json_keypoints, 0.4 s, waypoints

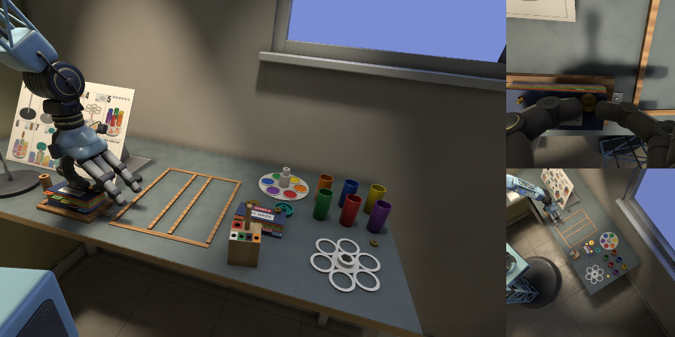R 625 154 854, 0 -8 -100, -24 -97 8, 14, tips 0 -22 158, 30 110 169, 0 15 159, -30 109 168. Camera 55 -239 1268, 88 -4 -48, 1 -100 9
{"arm": {"points": [625.5, 163.6, 973.3, 629.3, 170.1, 852.3, 621.3, 137.0, 855.1], "thumb": [0.0, -22.0, 158.2], "index": [30.3, 109.9, 168.6], "middle": [0.0, 15.5, 158.9], "ring": [-30.3, 109.4, 168.3]}}

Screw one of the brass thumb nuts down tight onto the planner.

{"arm": {"points": [631.7, 158.6, 970.7, 636.9, 161.2, 849.9, 610.8, 145.9, 852.2], "thumb": [0.0, -19.7, 157.6], "index": [30.3, 109.6, 167.8], "middle": [0.0, 13.9, 158.8], "ring": [-30.3, 109.4, 169.3]}}
